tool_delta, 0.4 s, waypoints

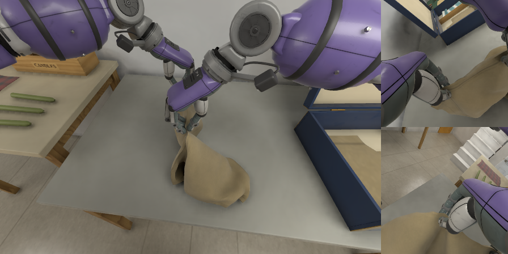R -7 283 237, 0 100 0, -99 0 -15, 0, tips 16 43 122, 21 57 124, 4 57 123, -12 55 122. L -30 283 385, 0 100 0, -99 0 -15, 0, tips 16 -42 123, 22 -57 125, 4 -56 125, -13 -51 122. Base. Head 0 50. Camera 517, 0 77 64, 100 0 0

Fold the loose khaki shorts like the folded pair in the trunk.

R497522522500500500501t501506498i500494498m500500501r499501500 L497521523500500500500t500490497i499509497m500503499r500500500 B500500500 E500500
